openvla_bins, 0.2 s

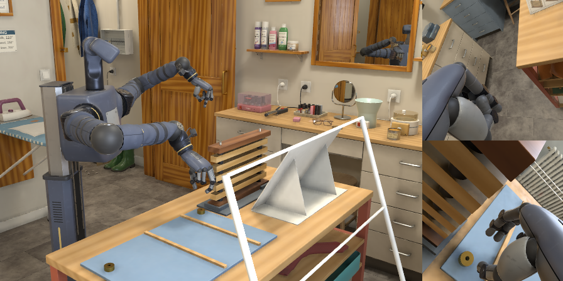R -33 165 1607, 0 97 26, 87 13 -48, 39, tips 15 20 124, 24 74 125, 6 74 125, -10 40 66, -21 39 60. L -31 -171 2208, 3 97 26, -99 -1 17, 0, tips 21 -44 80, 17 -47 124, 6 -44 74, -10 -40 66, -22 -39 60. Base. Camera 687, 0 -97 -26

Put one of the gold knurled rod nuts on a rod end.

126 155 134 129 127 127 104 128 128 128 128 128 128 128 128 128 128 128 128 128 128 128 128 128 128 128 128 128 0 128 128 128 128 128 128 128 128 128 128 128 128 128 128 128 128 128 128
